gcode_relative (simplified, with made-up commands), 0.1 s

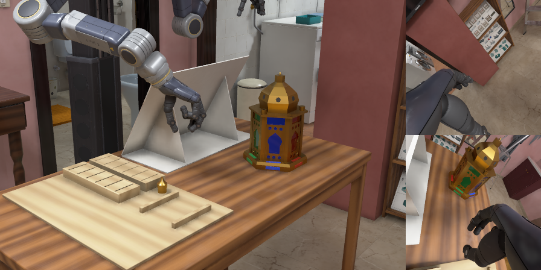R 434 -333 156, 0 0 -100, 69 72 0, 27, tips 15 26 124, 24 68 125, 6 68 124, -10 40 65, -21 39 59. L 244 548 355, 0 0 -100, -50 -86 0, 96, tips 15 12 123, 21 -106 124, 4 -106 125, -13 -107 122, -28 -104 102. Base. Camera 1035 -1378 553, -44 84 -33, 89 47 1

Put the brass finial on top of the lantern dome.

T1 G91 G1 X-2.9 Y-23.1 Z-16.6 A0.0 B0.0 C0.0 S33.1
T1 M100 (ring) 0.1 0.1 1.0
